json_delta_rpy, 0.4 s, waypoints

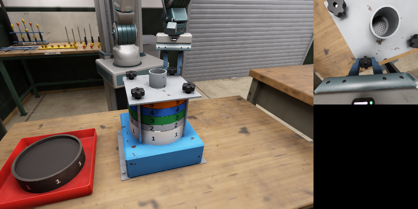R 495 -23 270, 0 0 -100, -62 -78 0, 33. Base. Camera 943 -386 461, -72 48 -50, 55 83 1

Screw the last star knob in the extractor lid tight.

{"arm": {"position": {"x": -0.6, "y": -0.5, "z": 0.0}, "rotation": {"roll": 0.0, "pitch": 0.0, "yaw": -54.2}, "grip": 0.21}}
